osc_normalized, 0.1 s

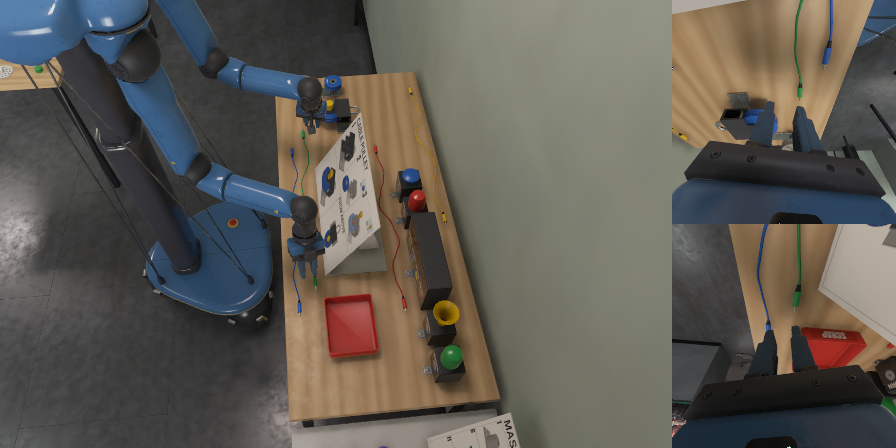R 391 -465 98, -3 -32 -95, 97 21 -10, 23. L 468 84 129, 3 32 -95, -96 28 6, 28. Base. Camera 382 -1116 1379, 7 53 -85, 99 -14 0

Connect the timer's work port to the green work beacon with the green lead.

[0.027, 0.076, -0.037, -0.028, -0.083, -0.110, 0.51, -0.059, 0.048, -0.096, 0.019, -0.025, 0.097, 0.40, 0.000, 0.000, 0.000]
